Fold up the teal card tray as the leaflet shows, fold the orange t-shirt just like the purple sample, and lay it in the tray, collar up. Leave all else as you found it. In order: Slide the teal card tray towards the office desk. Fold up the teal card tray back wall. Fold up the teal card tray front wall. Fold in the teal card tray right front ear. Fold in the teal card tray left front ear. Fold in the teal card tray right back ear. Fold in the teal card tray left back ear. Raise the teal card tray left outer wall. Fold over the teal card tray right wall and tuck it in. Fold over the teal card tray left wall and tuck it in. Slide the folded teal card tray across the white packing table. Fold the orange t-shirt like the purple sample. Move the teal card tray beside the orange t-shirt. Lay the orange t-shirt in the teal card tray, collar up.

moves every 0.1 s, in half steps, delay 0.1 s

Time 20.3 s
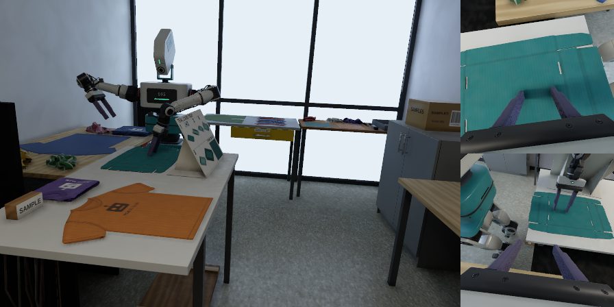C514 R326579744560580493487500401076e259532819 L394621704466594504511500599070e476536743

R482544500498500486460 L467506542
R482544502498500486464 L469504541
R482544500499502488500 L469506541
R482544500499502488500 L469504543
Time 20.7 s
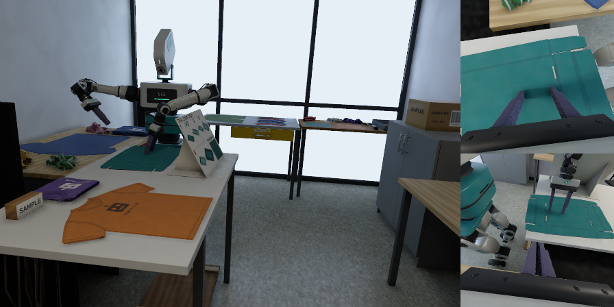C514 R322589744568573491488500401000e258539823 L388621713466594504512500599070e474534743

R482544500497500488500 L469504543500502500500
R482544500497500488500 L469504541
R484544500497500488500 L469504541e480484500
R488546501497500488500 L471504541
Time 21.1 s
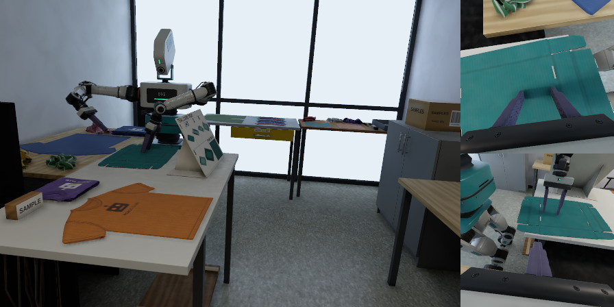C514 R318599744575566490487500401000e257543824 L381621722466594504512500599070e470532742

R490546499499500488500e499518494 L469506543
R494546499499500490500e499520488 L469506541
R498546500499500490500e499514488 L469506541
R504548498499502490500 L469506543
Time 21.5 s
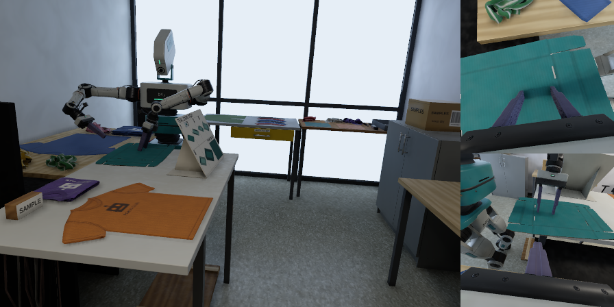C514 R316609744581558490487500401000e257547823 L374621730466594504512500599070e465529742

R506550499499502492500 L471506541
R506550499499500492500 L476506533
R506544497499500492500 L483506526
R504528498498500496500 L490506515
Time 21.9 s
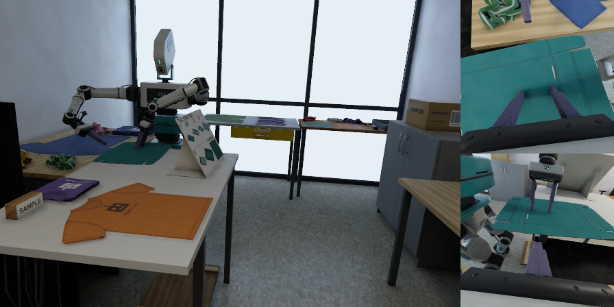C514 R317620744585552489487500401000e258550818 L368621738466594504512500599070e459526742

hold
hold
hold
L498506502
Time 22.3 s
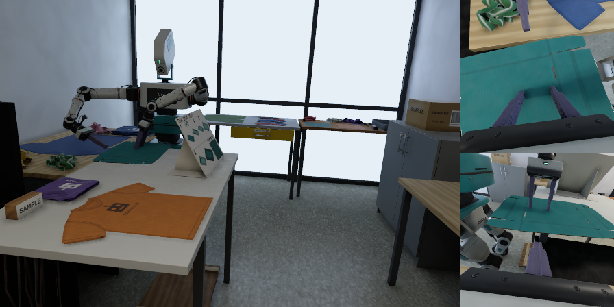C514 R317623744586550489487500401000e258551816 L367621740466594504512500599070e458526742

L498506504500502500500
L495506507500504500500
L493508511500504500500
L492508513500504500500
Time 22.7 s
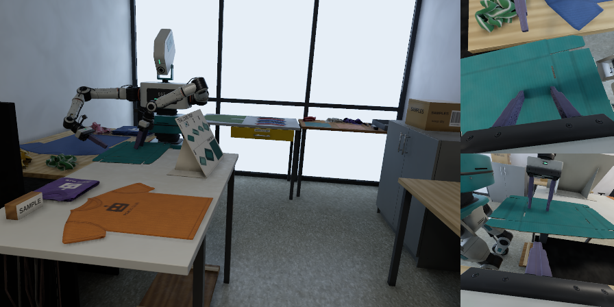C514 R317623744586550489487500401000e258551816 L366621741466594505514500599070e457526742

L494508513500506500500
L494508513500506500500
L494508515500504500500
L494508513500504500500
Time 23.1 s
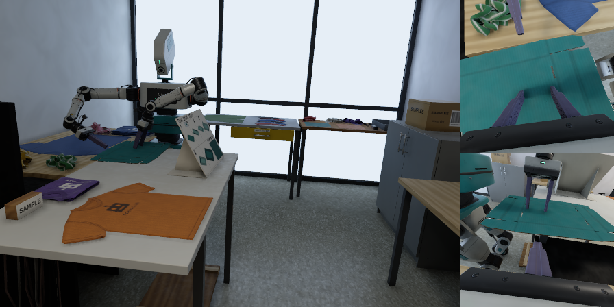C514 R317623744586550489487500401000e258551816 L365621743466594506517500598070e456526742

L494508513500506500500
L494508513500506500500
L494508513500504500500
hold
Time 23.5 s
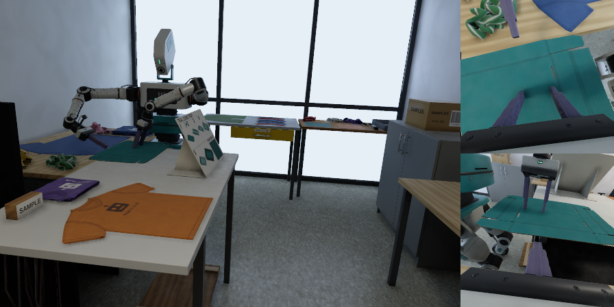C514 R317623744586550489487500401000e258551816 L364621746466594507521500598070e455526742

hold
hold
R508512499
R516522498
R518524498
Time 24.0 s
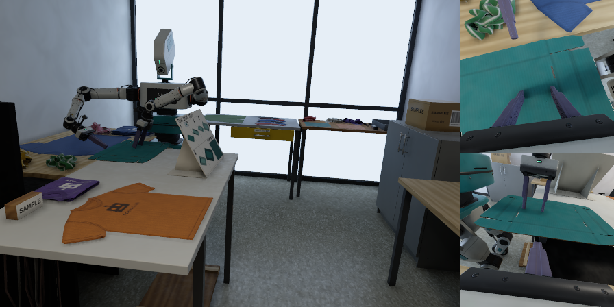C514 R318624744586550489487500401000e258551816 L363621746466594507521500598070e454526742

R518524498
R523516497
R527506495
R529500495
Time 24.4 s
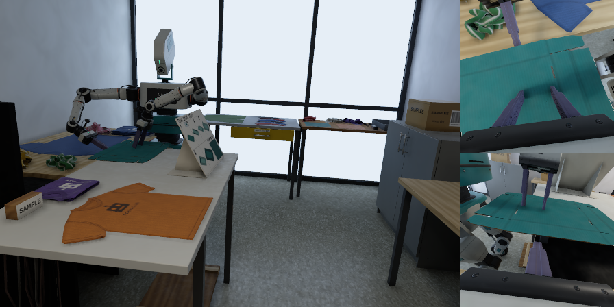C514 R322629744586550489487500401000e259553813 L363621746466594507521500598070e454526742

R525496497
R512488497
R500482498
R496480500
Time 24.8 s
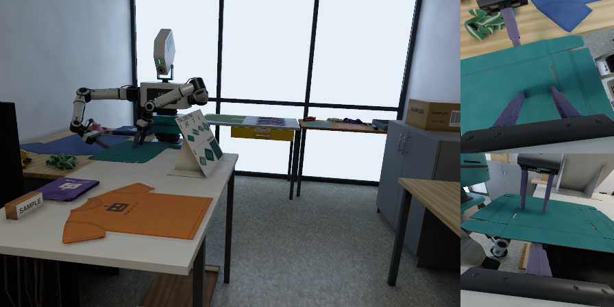C514 R327628743586550489487500401000e259552812 L363621746466594507521500598070e454526742

R498480500
R500478500
R502476498
R506476497
